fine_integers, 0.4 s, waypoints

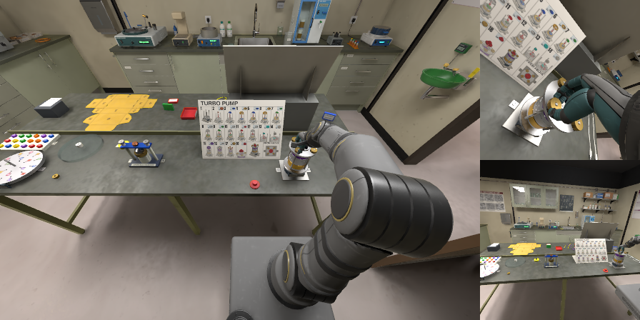R 488 -89 198, 4 0 -100, 100 -9 4, 19, tips 13 24 104, 19 56 105, 5 56 104. Base. Head 0 50. Camera 17 159 688, 64 0 -77, 0 -100 0
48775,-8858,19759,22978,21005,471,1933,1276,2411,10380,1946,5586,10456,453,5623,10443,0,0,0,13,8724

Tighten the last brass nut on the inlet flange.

48875,-8873,19780,27800,13777,305,541,1293,3857,9982,1859,4896,10274,447,4793,10153,-14,-26,-4,120,8715
